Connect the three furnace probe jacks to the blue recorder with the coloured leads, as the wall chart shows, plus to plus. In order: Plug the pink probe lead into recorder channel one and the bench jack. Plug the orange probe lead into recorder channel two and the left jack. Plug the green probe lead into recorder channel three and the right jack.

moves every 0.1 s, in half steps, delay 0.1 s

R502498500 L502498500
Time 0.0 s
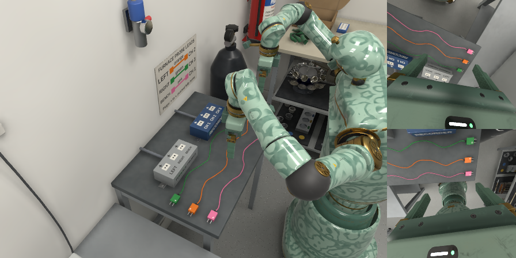C543 R567671490500600500532500595110e608625549 L531671409500600499468499405110e562635347

R502494500 L502494500
R504486500e506486497 L502486500e506482499
R504474498500500502500e510472495 L504474500e512466499
R504460498e513460491 L506460497500500502500e516454501
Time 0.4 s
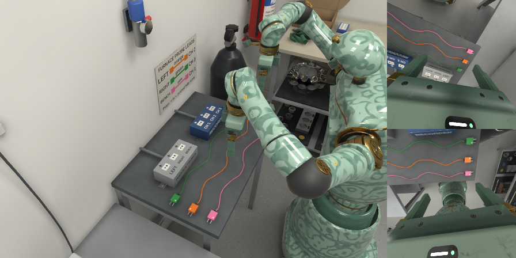C543 R567669490500600500532500595110e609624549 L531669409500600499468499405110e562633347

R504452500e515456489 L506452497e516450503
R502448500e517452488 L502448500e514448505
R502450500e515452489 L500448502e514448505
R504456500e513456489 L502454500e512452505
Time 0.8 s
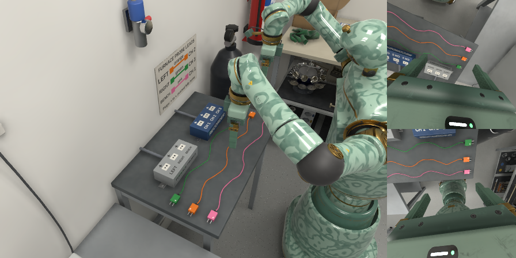C543 R567658490500600500532500595110e612614547 L532659409500600499468499405110e565623347

R502460500e511460491 L502460500e512456503
R500460500e511460491 L500460500e510458503
R500460500e511458491 L500460500e510458503
R502460500e511458491 L502460500e510456503
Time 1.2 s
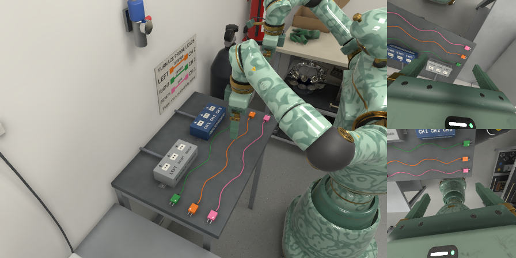C543 R567649490500600500532500595110e615605545 L531650409500600499468499405110e568613349

R502460500e511458491 L502462500e510456503
R500460500e511458491 L500460500e510456503
R500462500e509460491 L500460500e508458503
R500460500e509460491 L500460500e508458503
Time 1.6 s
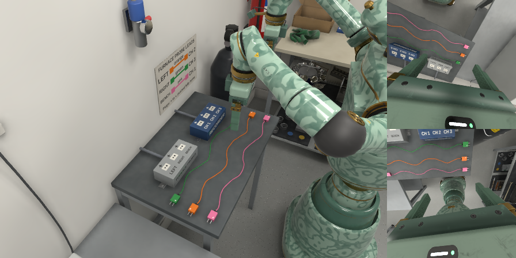C543 R567641490500600500532500595110e617596543 L532642409500600499468499405110e570603350

R500460500e509460491 L500460500e508458503
R500460500e509460491 L500460500e508458503
R500460502e507460491 L500460500e508458503
R500460502e507458491 L500460500e506458503
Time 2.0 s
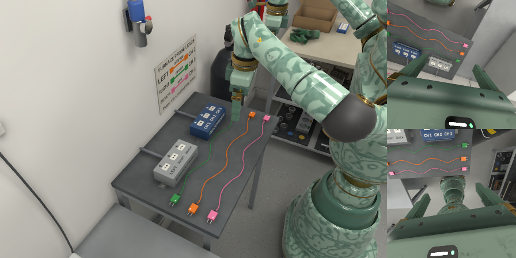C543 R567633490500600500532500595110e619587541 L531633409500600499468499405110e572594351

R500460500e507458491 L500460500e507456505
R500466500500500500500e505462491 L500464502e506458503
R500476500e504468496 L500476502e504466502
R500486500e502480498 L500488500e502480500
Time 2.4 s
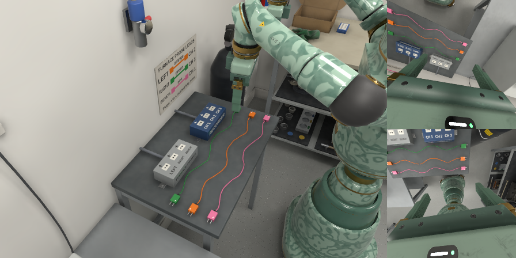C543 R567625490500600500532500595110e620579539 L531626409500600499468499405110e573585352

R500496500 L500496500500500500500
L500500500
hold
hold
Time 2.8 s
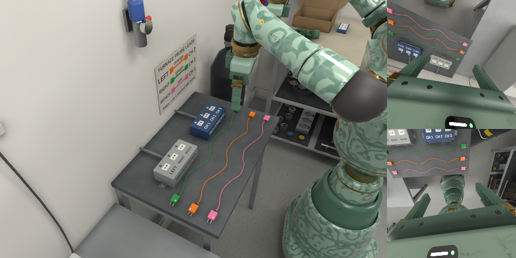C543 R567625490500600500532500595110e620576539 L531625409500600499468499405110e573582352

R502496500
hold
R500502496498502498500
R501506488492504499500e498504502
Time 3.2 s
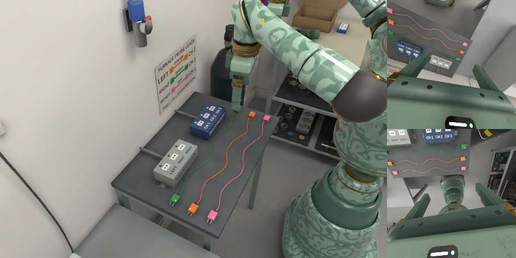C543 R567624490500600500532500595110e621576539 L531625409500600499468499405110e573582352

R502510480486506501500e501506508
R503514472482510500500e501508510
R505518461476516498500e501510512
R506518451468520497500e501514516
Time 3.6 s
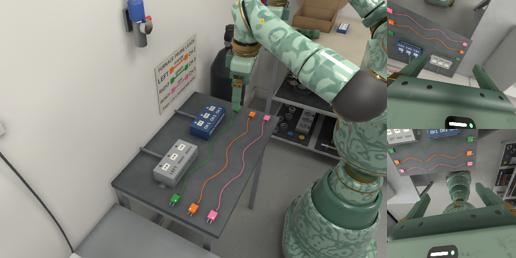C543 R567627485501599489538510592110e620578540 L531625409500600499468499405110e573582352

R507518441461526493500e502520520
R508512433457532490500e502520520
R509504425450540484500e502522522
R511496421444546477500e504526526
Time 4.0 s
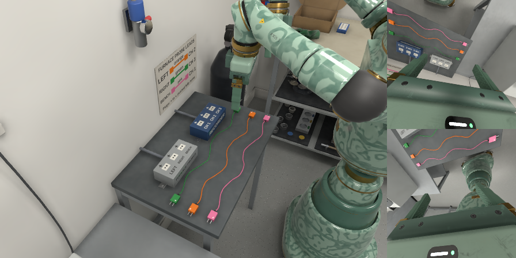C543 R568631472501592462558531576110e620581543 L531625409500600499468499405110e573582352

R507486421439554469500e504530528
R499474426436560462500e504532528
R492464432433564452500e506530528
R483458445431568444500e511532531
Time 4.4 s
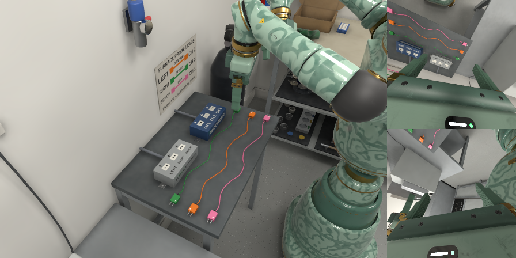C543 R569628457498572430585538537110e621586548 L531625409500600499468499405110e573582352

R471456462430572436500e511532529
R460462483431574428500
R450472504433574422500
R444484523435574420500
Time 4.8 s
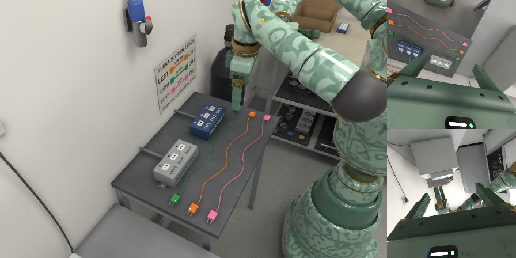C543 R562619449476532408595487470110e623592553 L531625409500600499468499405110e573582352

R441502539436574417500
R445524553441572419500
R452542565445570423500
R460556572449568426500
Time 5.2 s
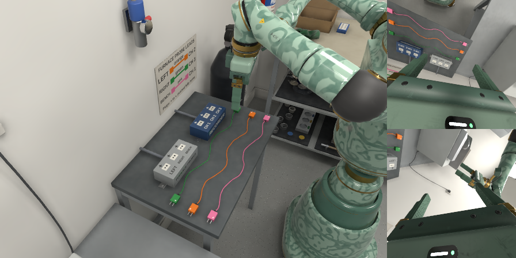C543 R549621458442517420544424452110e625599558 L531625409500600499468499405110e573582352

R474566573456564432500
R488572569462560437500
R500574564467554445500
R507570558474548452500
